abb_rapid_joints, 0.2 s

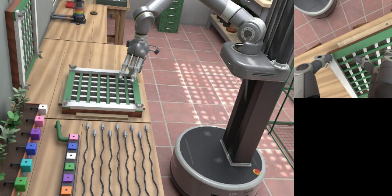R joints 38 65 72 97 -88 80 -36, 633 93 854, 2 5 -100, 44 89 5, 65, tips 0 -46 171, 30 123 159, 0 43 173, -30 122 159. Torso joints 706. Base. Camera 805 1473 1600, -15 -83 -54, -99 9 13
MoveAbsJ [38.3,64.9,72.2,97.5,-88.2,80.4,-35.6], vmax, fine, tool0;
g_MoveTo 65.3;
Set_thumb [0.0,-45.9,171.3];
Set_index [30.3,122.6,158.9];
Set_middle [0.0,42.7,172.7];
Set_ring [-30.3,122.5,159.1];
Set_torso [705.7];
Set_base [0.0,0.0,0.0];

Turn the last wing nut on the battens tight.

MoveAbsJ [34.5,65.7,70.9,92.7,-87.6,81.5,-41.2], vmax, fine, tool0;
g_MoveTo 64.1;
Set_thumb [0.0,-44.2,169.5];
Set_index [30.3,125.6,155.9];
Set_middle [0.0,42.6,172.8];
Set_ring [-30.3,124.4,157.0];
